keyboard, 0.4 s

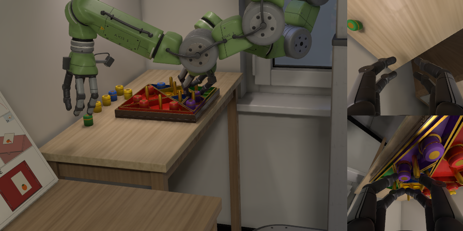R 27 542 1711, -22 84 49, -91 0 -42, 23, tips 18 -21 147, 18 18 146, -18 7 142, -18 -7 143. L -278 487 1432, -15 98 -9, 52 0 -86, 38, tips 18 27 147, 18 -27 146, -18 -27 146, -18 27 146. Base. Camera 1340, -2 34 94, 100 6 0

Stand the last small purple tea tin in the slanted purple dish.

R> f1 x15 thumb 0 -7 2 index 0 10 4 L> x1
